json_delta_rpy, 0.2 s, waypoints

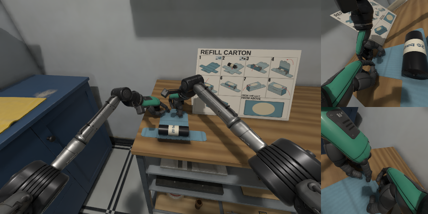R 695 -1 -2, -6 -4 -100, 89 45 -7, 26, tips 16 19 106, 16 75 108, 6 44 74, -10 40 66, -22 39 60. L 659 87 -4, 12 -14 -98, -64 74 -19, 0, tips 33 -78 95, 29 -110 121, 6 -41 64, -10 -38 59, -22 -37 55. Base. Camera 175 10 427, 79 9 -61, 10 -99 -2

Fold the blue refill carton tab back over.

{"right": {"position": {"x": -2.8, "y": -0.4, "z": -2.4}, "rotation": {"roll": 0.0, "pitch": 0.1, "yaw": 0.0}, "thumb": {"thumb_x": 0.0, "thumb_y": -0.4, "thumb_z": -0.3}, "index": {"index_x": -0.1, "index_y": -0.2, "index_z": -0.1}, "middle": {"middle_x": 0.0, "middle_y": 0.0, "middle_z": -0.1}, "ring": {"ring_x": 0.0, "ring_y": 0.0, "ring_z": 0.8}, "little": {"little_x": 0.2, "little_y": 0.1, "little_z": 0.0}}, "left": {"position": {"x": -0.1, "y": 2.0, "z": -11.6}, "rotation": {"roll": 2.0, "pitch": 1.5, "yaw": 0.2}, "thumb": {"thumb_x": -0.2, "thumb_y": -0.7, "thumb_z": -0.6}, "index": {"index_x": -1.9, "index_y": 11.5, "index_z": 3.8}, "middle": {"middle_x": 0.0, "middle_y": 0.4, "middle_z": 0.1}, "ring": {"ring_x": 0.1, "ring_y": -0.4, "ring_z": 0.2}, "little": {"little_x": 0.2, "little_y": 0.3, "little_z": 0.2}}, "base": {"forward": 0.0, "left": 0.1, "turn_left": 0.0}}
